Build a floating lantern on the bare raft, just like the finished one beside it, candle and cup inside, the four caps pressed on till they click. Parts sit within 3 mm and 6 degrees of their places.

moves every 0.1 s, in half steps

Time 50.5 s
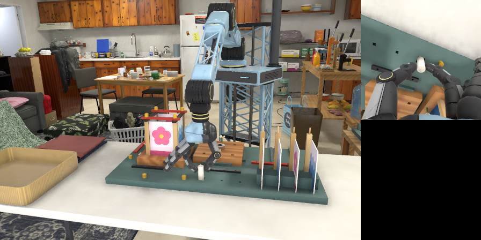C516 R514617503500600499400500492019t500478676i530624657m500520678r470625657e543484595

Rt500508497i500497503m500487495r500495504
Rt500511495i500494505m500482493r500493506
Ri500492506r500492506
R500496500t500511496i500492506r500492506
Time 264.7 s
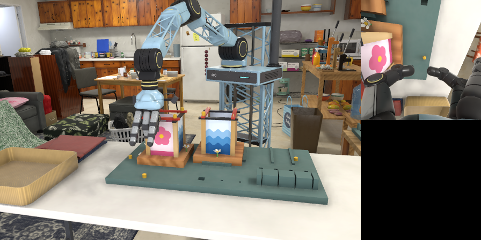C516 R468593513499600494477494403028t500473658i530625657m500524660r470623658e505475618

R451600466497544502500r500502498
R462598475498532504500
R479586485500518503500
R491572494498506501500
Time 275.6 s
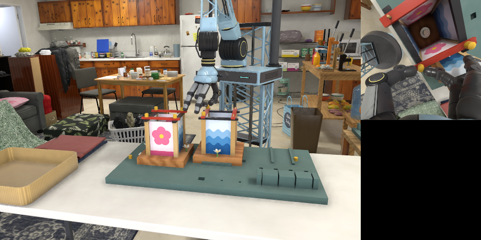C516 R526578575498600497431497427016t500478656i530608669m500517658r470613666e538420651

Rt500494501i500513491m500515502r500509493
Ri500511492m500514503r500508494
Ri500507494m500508502r500506495
Rm500498501
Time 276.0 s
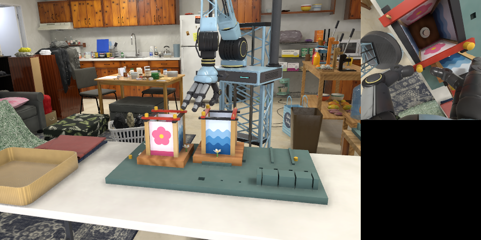C516 R526578575498600497431496427037t500472657i530622659m500532660r470623658e538420651

Rt500499501i500502498m500495500
Ri500503497r500501499
hold
Ri500504496
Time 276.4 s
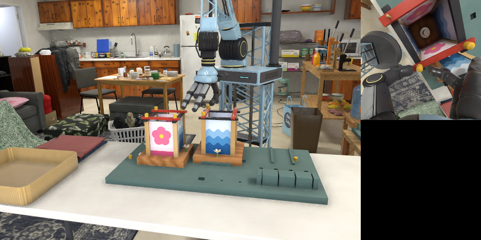C516 R526578575498600497431496427033t500471658i530622660m500527660r470624657e538420651

R498496501t500501500i500503497m500498500
R494482499500504500500t500500499m500498499
R486466498500510500500t500504498i500501499m500493497r500497503
R468458493500522500500t500502500i500503497m500498500r500501500
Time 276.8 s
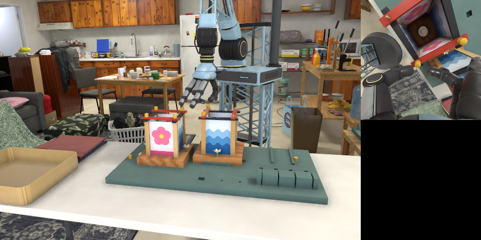C516 R524573575498600497427496432028t500472657i530621661m500523658r470623658e539418653

R449460487500536500500t500502499i500502498m500496499r500499501
R427464481500550500500t500499501i500504496m500502502r500501499
R412468477498560501500t500500501i500505496r500501499
R405472477500566503500i500503497r500504496
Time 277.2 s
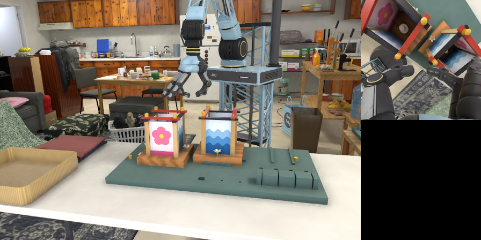C516 R507565571496600497406496466028t500473658i530622660m500524660r470622659e538418654

R402478477501568502500i500505496
R404484476501566502500i500502498
R404490476500566503500e476526470
R402496477500568503500r500504496
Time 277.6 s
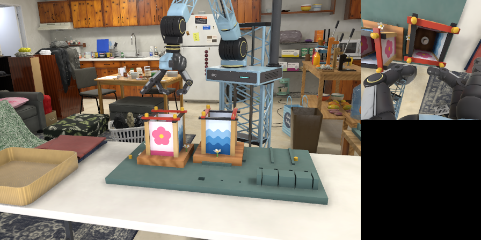C516 R486561566495600500402496517028t500473658i530624657m500524660r470622659e534423648

R402502477500568503500
R402512474501566502500
R404520476501566502500r500503497
R400530478500568503500
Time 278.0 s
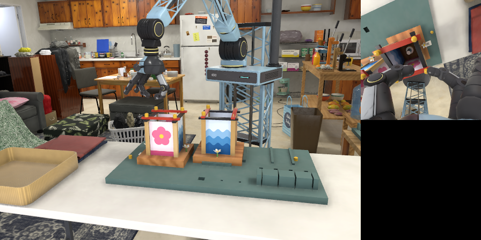C516 R464565561496600504423495564028t500473658i530624657m500524660r470622660e527433638

R402540477500566503500
R409556477501562502500r500503497
R417570481501556502500
R433584486500544503500
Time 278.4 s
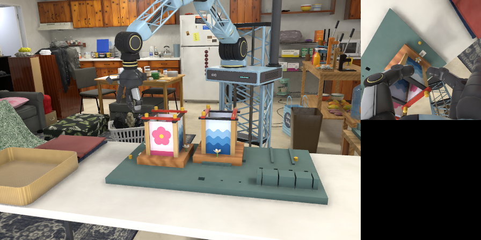C516 R445578556499600506460494591028t500473658i530624657m500524660r470621661e518450626

R453592490500532503500
R474600494500518503500r500503497e469566473
R489606498
R497602500498502501500
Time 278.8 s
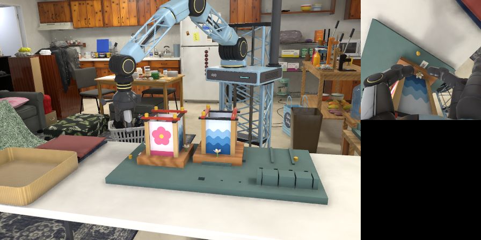C516 R439600556499600507471493596028t500473658i530624657m500524660r470620661e510466619

R503594500498500501500r500503497
R503580500
R501564502r500503497
R501540502r500506495
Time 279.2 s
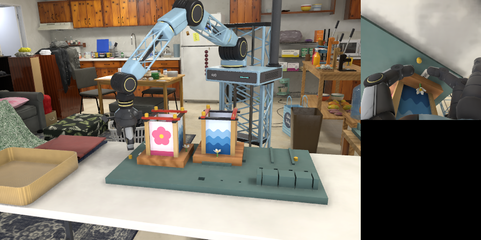C516 R440616556499600507472493596028t500473658i530624657m500524660r470618663e507477615

R502522499
R500508500r500505496
Rr500503497
hold
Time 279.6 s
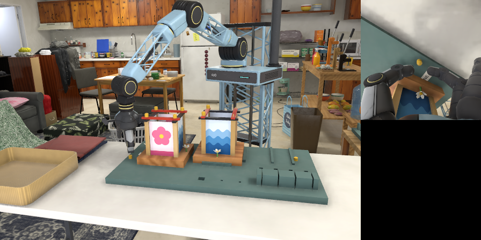C516 R440618555498600507471493596028t500473658i530624657m500524660r470623658e507479615

hold
R503506500
R501514502
R501524502
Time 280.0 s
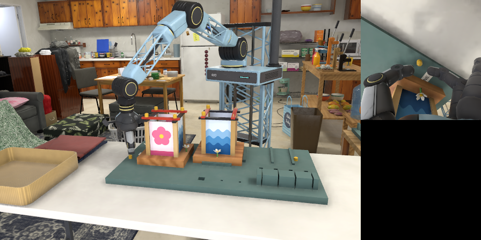C516 R440620556498600506471493596028t500473658i530624657m500524660r470624657e507479614

R501532502498500501500m500499500
R500530500t500501500
R500520500
R500512500
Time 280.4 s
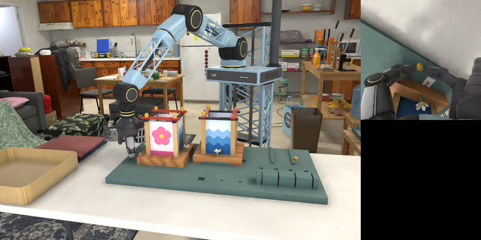C516 R440626556498600506471494596027t500474658i530624657m500524660r470624657e506483613

R500506500
R500502500
Rt500502500m500498500
Rt500505500m500495500
Rm500495500
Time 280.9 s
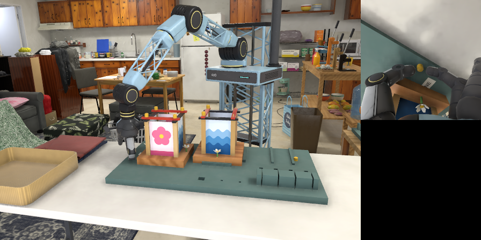C516 R440626556498600506471494596023t500475658i530624657m500522660r470624657e506484613

Rt500504500m500495500
Rt500504500m500495500
Rm500495500
Rt500504500m500495500
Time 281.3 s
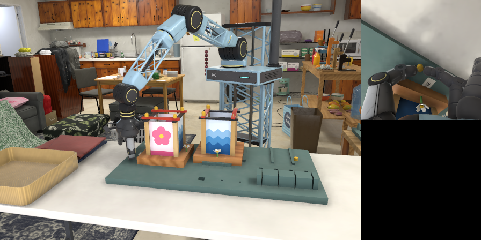C516 R440626556498600506471494596011t500480658i530624657m500515660r470624657e506484613

Rt500504499m500495500
Rt500504499m500495500
Rt500501498i500499501m500498498r500499501
Rt500502498i500494505m500495496r500493506
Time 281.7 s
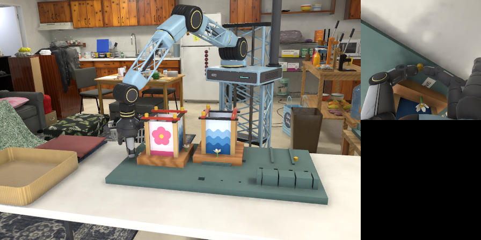C516 R440626556498600506471494596008t500482658i530624657m500513661r470624657e506483613

Ri500493506
Rt500503499i500492506m500494498r500492506
R501494502i500492506m500494498r500492506
R500488500i500492506r500492506
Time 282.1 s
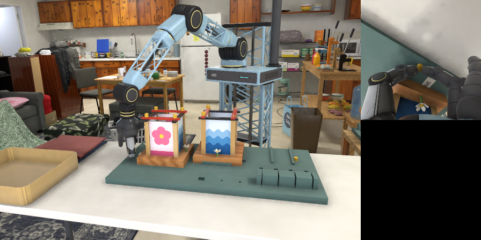C516 R440625556498600506471494596008t500481658i530614665m500513660r470614665e506483613

R500478500i500492505r500492505
R500474500i500492505r500492505
R500478500i500492505r500493504
R500486500i500492504r500492504
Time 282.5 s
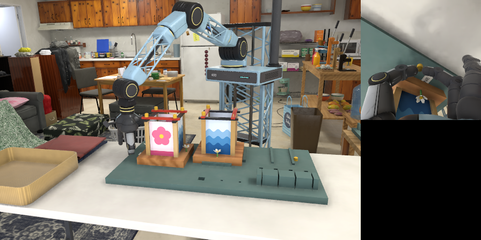C516 R440621556498600506471494596008t500481658i530605671m500512660r470605671e507480614

R500494500
hold
hold
R500482500
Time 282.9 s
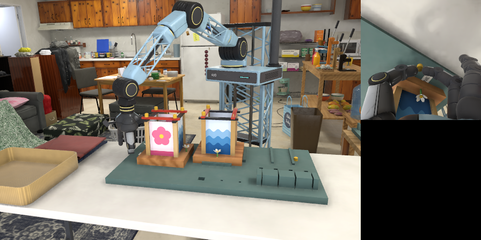C516 R440620556498600506471494596008t500481658i530600673m500512660r470600673e507479614

R500462500
R501440502
R501428502
R499416498e510452520
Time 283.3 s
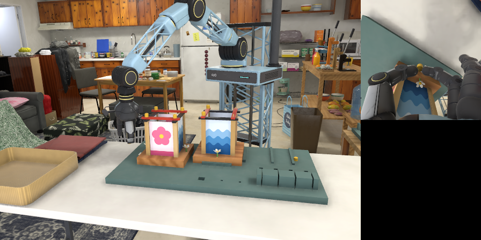C516 R440606556497600505471494596008t500481658i530600673m500512660r470600673e509472617

R500410500
R506404501
R517404503
R535406504502498499500
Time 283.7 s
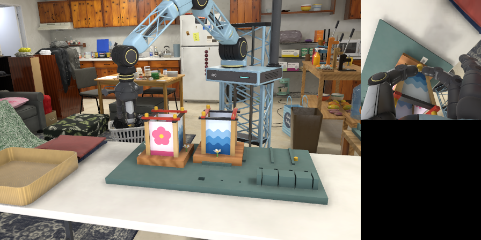C516 R443586556497600505471494596008t500481658i530600673m500512660r470600673e514459622

R555412507502496499500
R577420511500496500500
R594430511500496500500
R601442514502494499500
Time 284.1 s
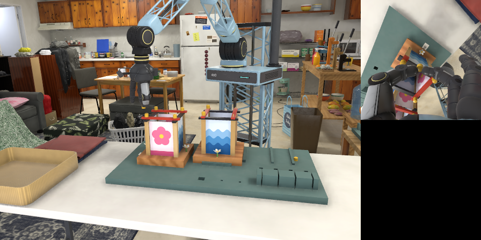C516 R458571558497600505469495595008t500481658i530600673m500512660r470600673e527442628

R604454514500494497500
R605464513500494497500e553444536
R608472513
R605480513502496499500
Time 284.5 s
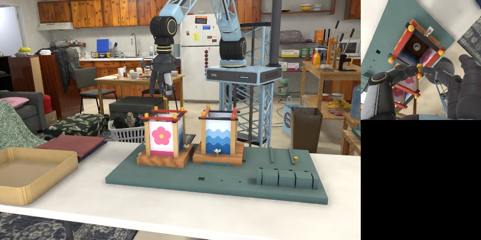C516 R484562561497600504465495593008t500481658i530600673m500512660r470600673e540429635

R605486513499494498500
R607492514499494498500
R607496514502494499500
R605500513502494499500
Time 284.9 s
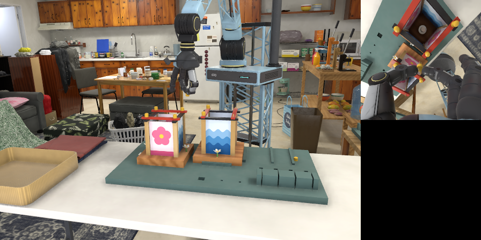C516 R507560563497600503460496592008t500481658i530600673m500512660r470600673e552422641

R604504511499494498500
R604508514499494498500
R604510514499494498500
R605514513499494498500
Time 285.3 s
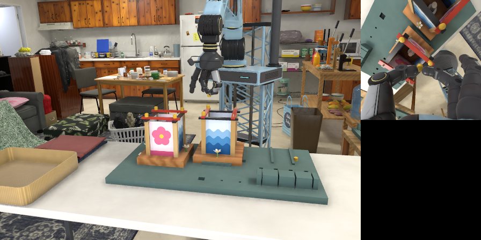C516 R530562566497600502456497590008t500481658i530600673m500512660r470600673e561417646

R604514514
R597518514502496499500
R587522511500494500500
R569524507
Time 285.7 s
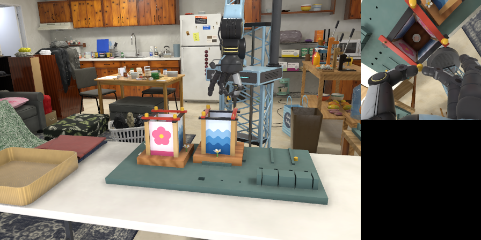C516 R550567568497600502453497588008t500481659i530600673m500512660r470600673e570416647

R549524507499498498500
R528526505500498497500
R512526503
R503522500
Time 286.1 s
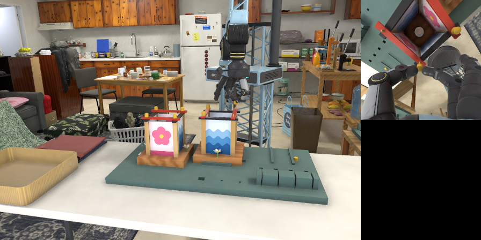C516 R556572569498600502452498588008t500481659i530600673m500512660r470600673e572417644

R500516500
R500508500
hold
hold
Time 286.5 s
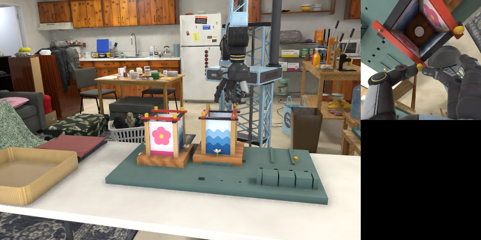C516 R556574569498600502452498588008t500481659i530600673m500512660r470600673e572418643

R500502503494500499500
R498506504492500499500
R500510503
R500512500e488504497
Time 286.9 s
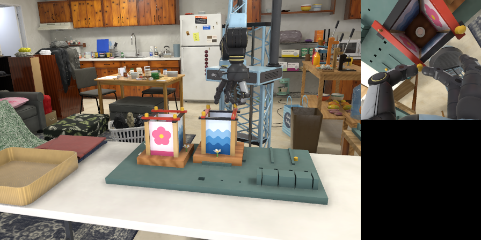C516 R556576569499600498452501588008t500481659i530600673m500512660r470600673e571418644

R500512500e489504495
R498506501499500498500e495502496
hold
hold
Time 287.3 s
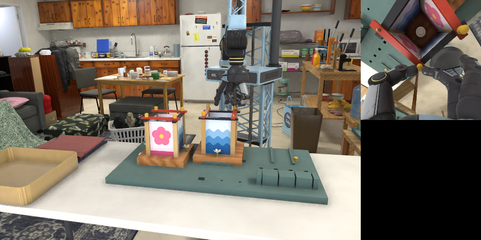C516 R556577569499600498452502588008t500481659i530600673m500512660r470600673e570418643

hold
hold
R500502500t500507496i500503499m500489494r500503499
R500504500t500513493m500481488
R498508501t500517490i500500501m500475483r500500501
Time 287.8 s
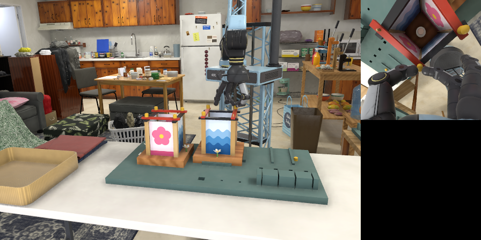C516 R556577569500600497452502588008t500481658i530603672m500512660r470603672e570418643

R498510501i500496502r500496502
R500514500i500495503r500495503
R501516502t500518489i500496502r500496502
R500518503t500517490i500496502r500496502
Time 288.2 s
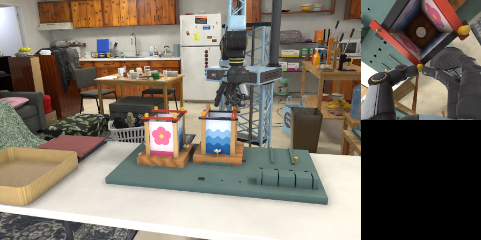C516 R556577569500600497452503588008t500482658i530598675m500512660r470598675e569418642

R500520503
hold
hold
R500510503
R500502503t500513493i500499500m500480489r500499500
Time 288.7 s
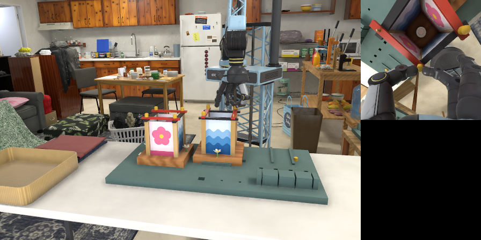C516 R556577569500600497452503588008t500482658i530596676m500512660r470596676e569418643

Rt500505498m500493497
R500502503t500500499i500501500m500500499r500501500
Rt500499500i500501500m500501500r500501500
R500502500t500498500
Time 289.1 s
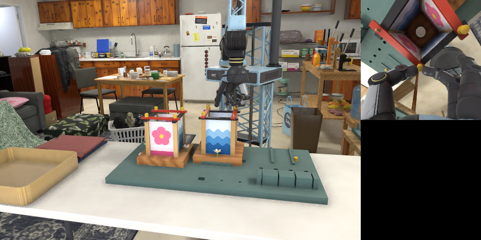C516 R556577569500600497452502588008t500481658i530596676m500513660r470596676e570418643

Rm500501500
Rt500496500m500504500
Rt500492500i500509495m500509500r500509495
Rt500491500i500517490m500511500r500516490
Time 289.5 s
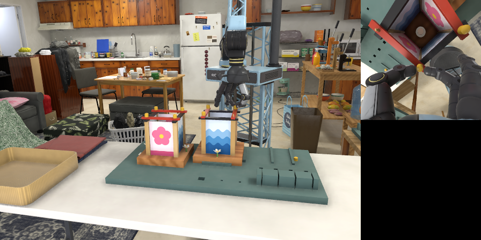C516 R556577569500600498452502588019t500476658i530600674m500519660r470600674e570418642

Ri500517490m500510500r500517490
Ri500516489r500518488
Rt500499500i500513490r500513491
Ri500510492r500509492
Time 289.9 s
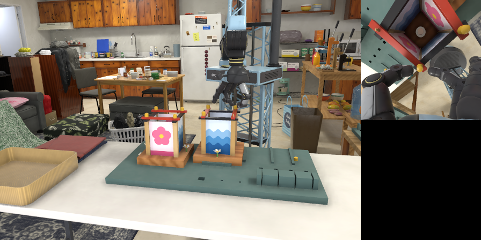C516 R556577569499600498452502588032t500471658i530618663m500526660r470620662e570418642

hold
Ri500503497r500504496
Rr500505496
hold
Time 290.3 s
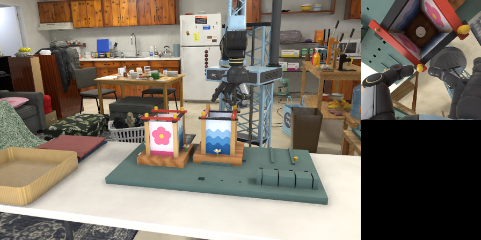C516 R556577569500600498452502588032t500471658i530624657m500526660r470622659e570418642

hold
R494494502
R486486505
R469482512503500500500
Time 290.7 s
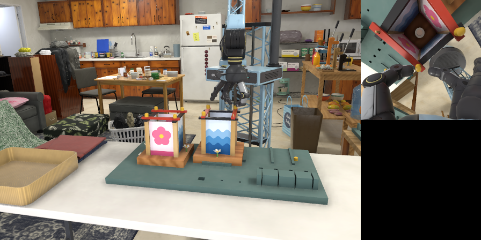C516 R554576570499600498452502588032t500471658i530624657m500526660r470625657e569418644

R450482519504500502500
R432486525504500502500
R419490531506500501500
R413492533507500503500
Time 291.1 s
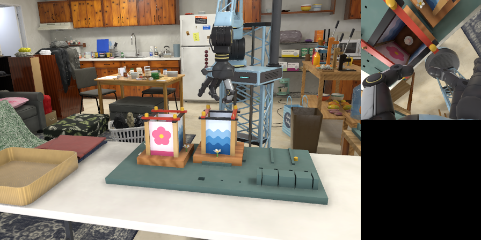C516 R538573576498600501452498588032t500471658i530624657m500526660r470625657e564416647

R416494531507500503500
R431496527507500503500
R446498521
R468500511
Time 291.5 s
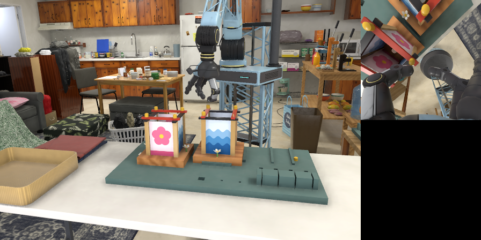C516 R524572582497600505452494588032t500471658i530624657m500526660r470625657e559416648

R486500505
hold
R498500501
hold
hold
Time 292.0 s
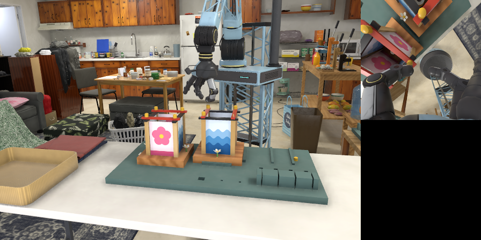C516 R523572582497600505452494588032t500471658i530624657m500526660r470625657e558416648

R500508500503500500500
R500516500
R502518499
R500514500
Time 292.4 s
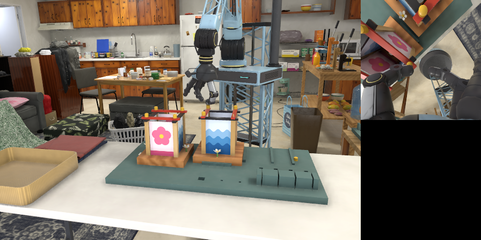C516 R524575582497600506452493587032t500471658i530624657m500526660r470625657e558418645

R500512500
R500514500
R498518501
R500518503t500497503
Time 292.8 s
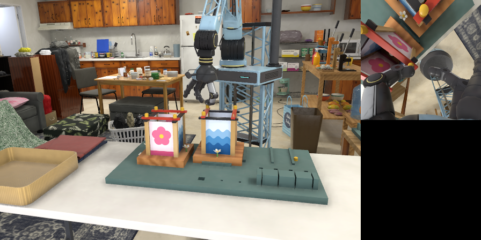C516 R523576582497600505452494588029t500475654i530624657m500526660r470625657e558418644

R500518503
R500518503t500495505
Rt500494506
Rt500493507
Rt500492508
Rt500491508
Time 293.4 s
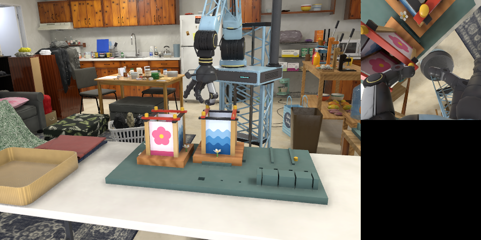C516 R524577582497600504452495588029t500475654i530624657m500526660r470625657e557418645

R501516504t500490509
R501508504t500490509
R500496503t500490509
R500484503t500491508
